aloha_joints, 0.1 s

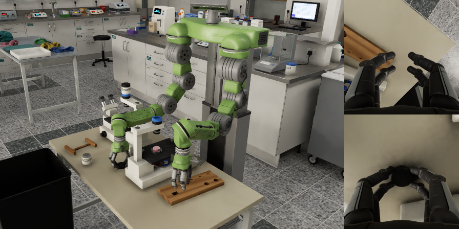R joints 0 -16 50 56 144 110 -22, 465 -198 15, 0 0 -100, -97 24 0, 31, tips 20 -23 145, 18 25 146, -18 24 145, -18 -24 145. L joints 15 -20 67 66 121 146 -44, 453 297 162, 0 0 -100, 87 50 0, 27, tips 18 21 146, 18 -22 146, -18 -22 146, -18 22 147. Torso joints 714. Base. Camera 1222 1183 976, -58 -72 -39, -78 62 2
[0.260, -0.356, 1.164, 1.147, 2.114, 2.553, -0.765, 0.21, 0.018, 0.021, 0.146, 0.018, -0.022, 0.146, -0.018, -0.022, 0.146, -0.018, 0.022, 0.147, 0.000, -0.278, 0.874, 0.984, 2.517, 1.923, -0.379, 0.25, 0.020, -0.023, 0.145, 0.018, 0.025, 0.146, -0.018, 0.024, 0.145, -0.018, -0.024, 0.145, 0.714, 0.000, 0.000, 0.000]

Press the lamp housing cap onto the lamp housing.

[0.260, -0.356, 1.164, 1.147, 2.114, 2.553, -0.765, 0.21, 0.018, 0.021, 0.146, 0.018, -0.022, 0.146, -0.018, -0.022, 0.146, -0.018, 0.022, 0.147, 0.000, -0.278, 0.874, 0.984, 2.516, 1.923, -0.379, 0.13, 0.018, 0.008, 0.130, 0.018, -0.019, 0.121, -0.018, -0.019, 0.122, -0.018, 0.019, 0.121, 0.714, 0.000, 0.000, 0.000]
